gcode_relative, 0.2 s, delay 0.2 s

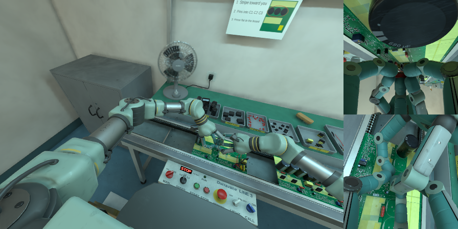R 554 -18 132, 19 75 -64, 98 -21 4, 11, tips 0 -24 147, 8 4 147, -6 4 146. L 547 -10 120, -14 -66 -74, 93 16 -32, 11, tips 0 13 132, 12 -7 132, -12 -7 132. Base. Head 22 42. Camera 104 74 680, 68 26 -68, 38 -93 3

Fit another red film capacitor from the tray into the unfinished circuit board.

T1 G91 G1 X0.0 Y0.0 Z0.0 A0.0 B0.0 C0.0 S0.0
T2 G91 G1 X0.0 Y0.0 Z0.0 A0.0 B0.0 C0.0 S7.5
T2 M100 (thumb) 0.0 2.1 0.1
T2 M100 (index) 3.2 -0.1 1.9
T2 M100 (middle) -2.3 -0.8 1.4
